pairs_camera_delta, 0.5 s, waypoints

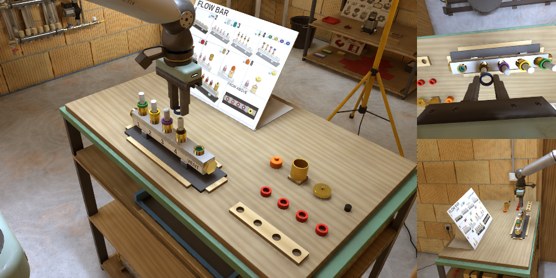R -70 -77 914, -2 80 60, -68 -45 58, 28. Base. Camera 668, 2 -80 -59

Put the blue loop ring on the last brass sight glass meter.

position x=+4 y=+10 z=+0 rotation rx=-0.2 ry=+0.0 rz=-0.1 grip=-28 | base forward=+0 left=+0 turn_left=+0.0
